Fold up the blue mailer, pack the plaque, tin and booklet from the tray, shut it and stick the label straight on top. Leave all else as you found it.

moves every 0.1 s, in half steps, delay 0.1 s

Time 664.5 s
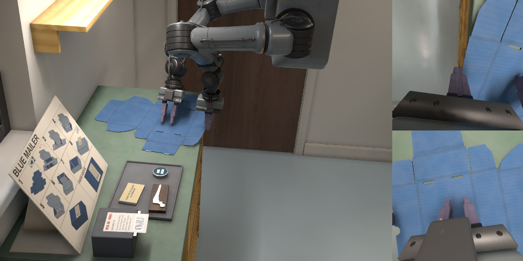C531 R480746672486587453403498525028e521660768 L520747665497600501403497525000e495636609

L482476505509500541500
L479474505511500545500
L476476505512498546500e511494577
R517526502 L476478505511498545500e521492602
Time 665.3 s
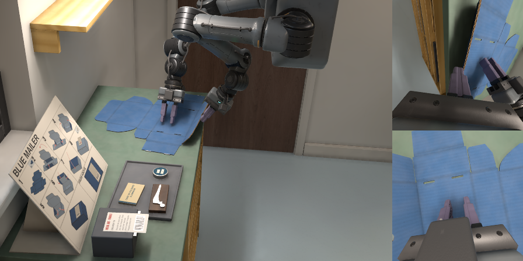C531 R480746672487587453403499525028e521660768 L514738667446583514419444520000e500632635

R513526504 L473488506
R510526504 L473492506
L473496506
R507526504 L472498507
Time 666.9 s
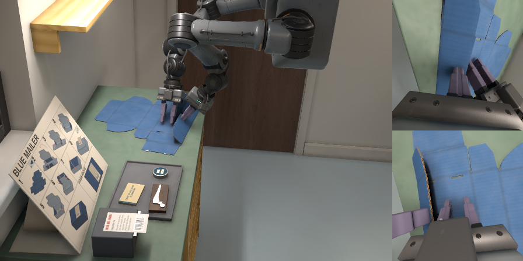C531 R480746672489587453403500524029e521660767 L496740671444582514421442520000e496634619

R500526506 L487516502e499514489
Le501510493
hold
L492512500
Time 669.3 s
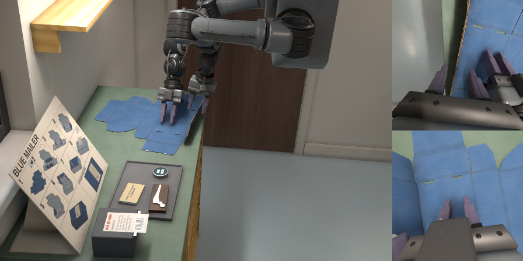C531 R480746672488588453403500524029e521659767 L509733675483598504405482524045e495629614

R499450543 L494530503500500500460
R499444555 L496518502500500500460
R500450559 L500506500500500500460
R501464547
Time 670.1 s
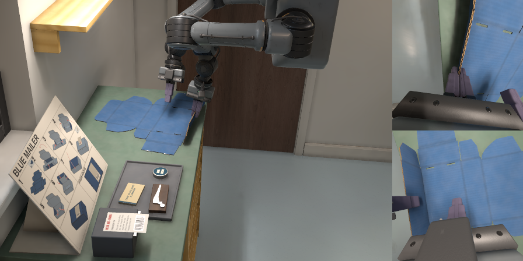C531 R480732688488588454403499524000e527650781 L507739676482598504405482524003e495633615

hold
hold
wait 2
R490494518494510489500
R476488535489522476500
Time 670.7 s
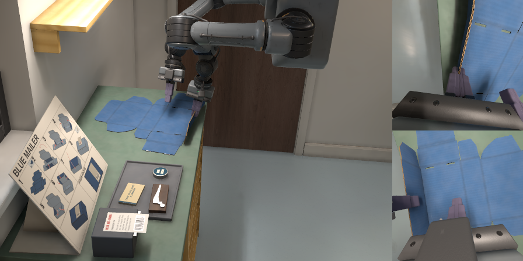C531 R480732688488588454403499524000e527650781 L507739676482598504405482524003e495633615

R462480557483534463500e508488515 L501500499500496497500e501494501
R454476569478542453500 L503496497501492499500
R449476578478546450500 L503486497501486501500
R450482576476548449500 L503478494503482503500
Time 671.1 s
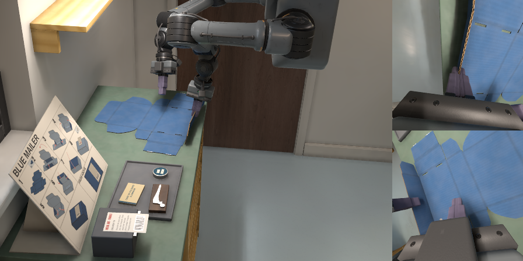C531 R473728700499584445415528545000e529649784 L507739676483598504404482521003e495632615

R448500572476548449500 L502468491510484501500
R444520568476548449500 L501458490514490499500
R444534559476546452500e460516445 L499452489518494500500
R446540559478544453500e454510429 L500452492521498500500
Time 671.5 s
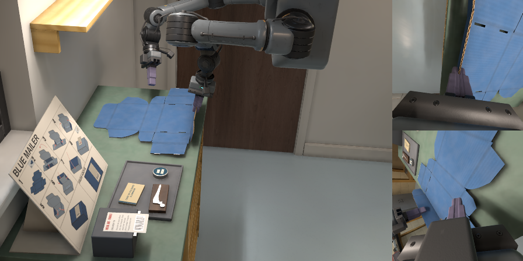C531 R461727716506571429454565561000e527652780 L508731674481598509402480509003e495628609

R455532553482538460500e456514423 L500456494520500499500
R465526539487528472500 L498464496517500499500
R478528504494516486500 L500476497511500499500
R490534469 L501484499507500498500
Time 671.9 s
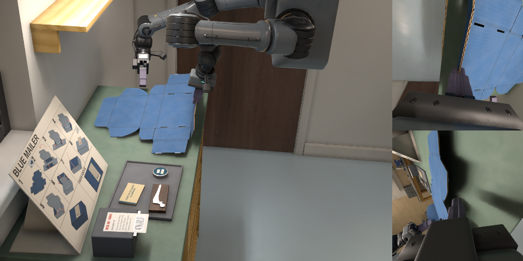C531 R451734727505558419494581558000e518655764 L508722673481596522402479505003e496624595

R495538452
R495538452 L500498500501500501500
R494526446 L500502500501500501500
R494512438
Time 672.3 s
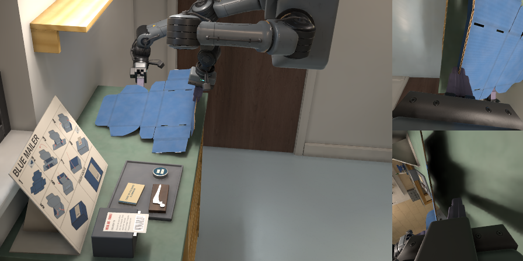C531 R450742719504557418497582557000e516661755 L508720672481595526402480504003e496624592

R494504432
R493504437
R497502459 L500516503494500500500
L499534504487500502500
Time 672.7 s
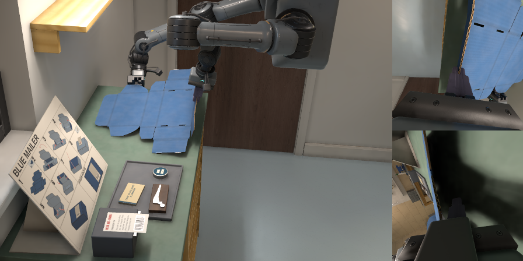C531 R448744704504557418497582557000e515663749 L508720672481595526402479504003e496624591

R508500500496500499500 L499542510486502504500e493512558
R517498499492502500500 L502544507485502502500
R521496498490504499500 L503544503483502501500
R518494500490504499500 L502544504483500501500
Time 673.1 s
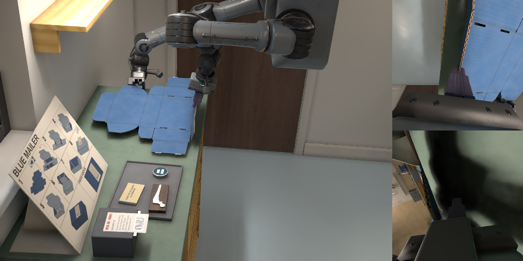C531 R450744702503554416497584554000e516664752 L508728673480597516402479506003e495627603

R517494499489502501500 L499544504483500501500
R517494499489502501500 L502540504486500501540
R513496501 L500526503490500502540
L500510500496500502540
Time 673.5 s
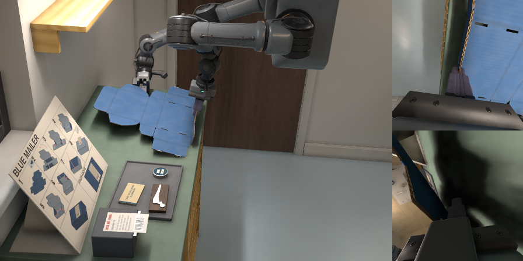C531 R454742702501548412499588547000e521668759 L508738674479598504403479509003e495633614

L499502499500500500540
L499502499500500500540
L500500500500500500540
L500498500500500500539
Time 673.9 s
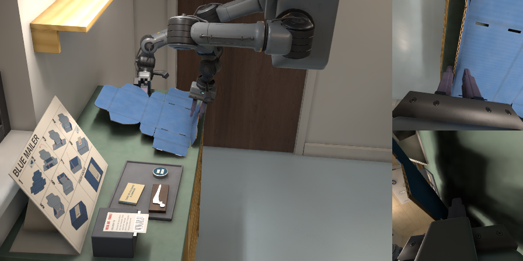C531 R455742702501547412499588547000e521668760 L508739674479598502403478509031e495634616

hold
hold
hold
hold
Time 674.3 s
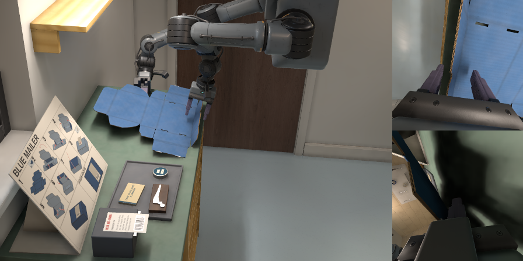C531 R455742702501547412499588547000e521668760 L508739674479598502403478509068e495633616

hold
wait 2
L499502501500500497500
L493508502499500489500
L485516502498500479500
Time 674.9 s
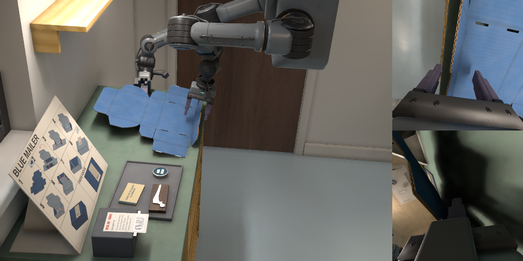C531 R455742702501547412499588547000e521668760 L508739674479598502403479509070e495633616

L479520502497502473500
L480520501499500475500e499508486
L489524501499500483500
L497528500
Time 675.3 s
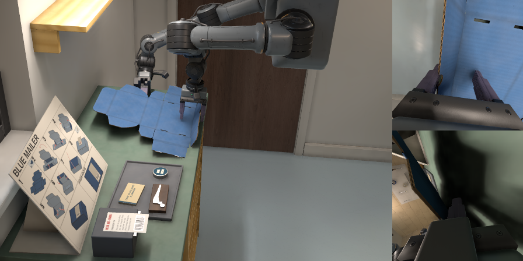C531 R455742702501547412499588547000e521668760 L504743675497600500400497509070e495636612

L501528501
L504530501
L504526501
L506522500
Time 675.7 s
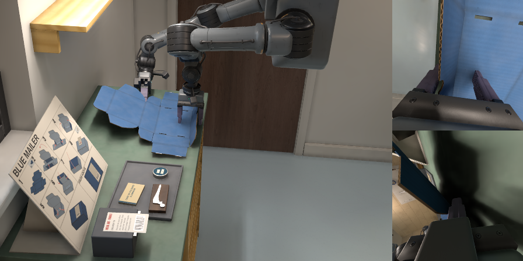C531 R455743702501547412499588547000e521668760 L503747675498600500400498510070e495638613

hold
hold
R498480490493494499500
R498466482487490499500
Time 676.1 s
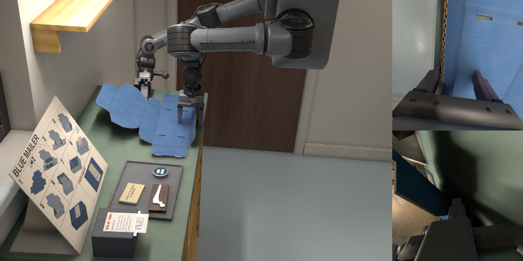C531 R455743702501547412499588547000e521668760 L503748675497600500400497509070e495639613

R506462481486488501500
R522468490486490501500
R532474494487490499500
R538476494489490498500
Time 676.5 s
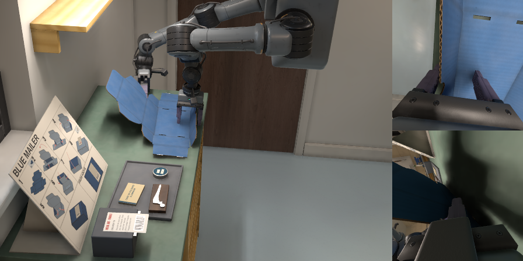C531 R456737700507540409496592540000e519666758 L502747675496600500400496508071e495639613

R541480494494490497500
R544488496497490497500
R547494496499490499500
R548498495503490500500
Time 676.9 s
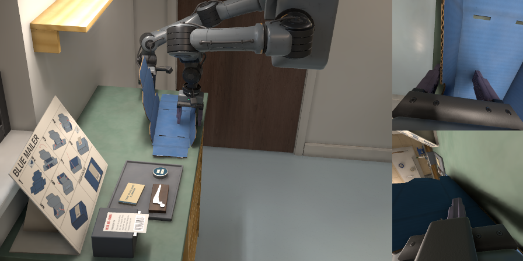C531 R464733699515535407493594534000e522666764 L502748675496600500400496509071e495639613

R545504495508492500500
R541512497511494499500
R537520501516496501500
R534522501519498503500
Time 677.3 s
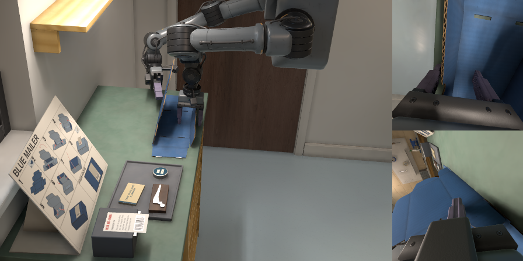C531 R472733698519540410490592539000e527667771 L502748675497600500400497509070e495639613

R528524501521500503500
R528528501523500502500
R530532500523498502500
R530532500523498502500
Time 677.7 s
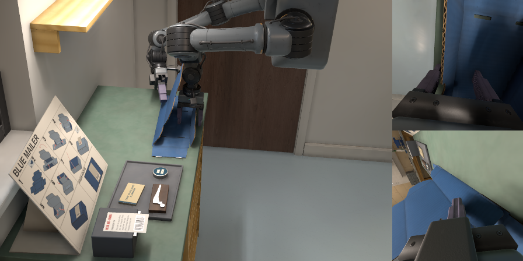C531 R476736698517551416487586550000e531668776 L502748675497600500400497509070e495639613

R526532502521500500500
R524534503517500499500
R524532503511498499500
hold
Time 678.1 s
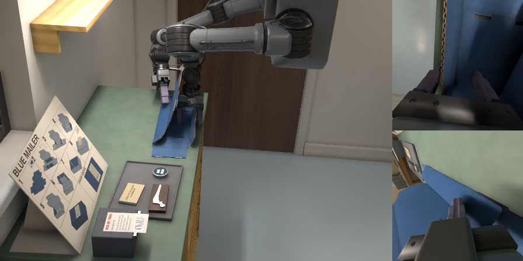C531 R478739698515563424485577562000e532667778 L502748675498600500400498509069e495639613

hold
hold
hold
hold
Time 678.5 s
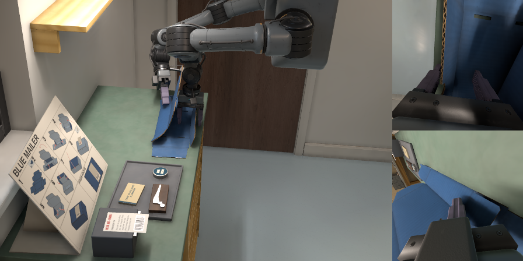C531 R478740697515564425484576562000e533667778 L502748675498600500400498509070e495639613

hold
hold
R519518503503498494500
R504496501493498493500
